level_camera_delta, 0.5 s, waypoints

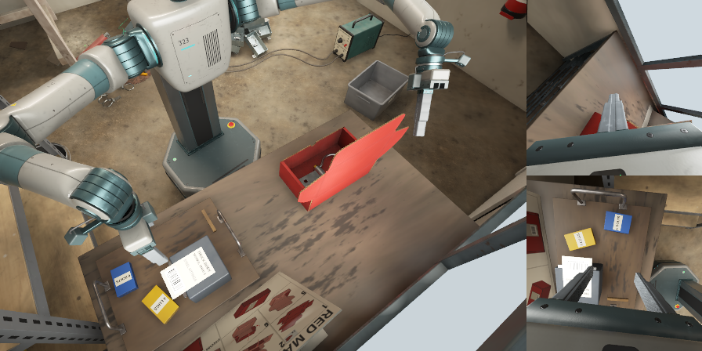R -264 679 217, 0 100 0, -50 0 87, 94. L 455 639 530, -2 71 -71, -2 -71 -71, 0. Base. Camera 811, 0 86 51, 100 0 0

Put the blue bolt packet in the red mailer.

R393504430499502500500 L499500499500500500501 B500500500
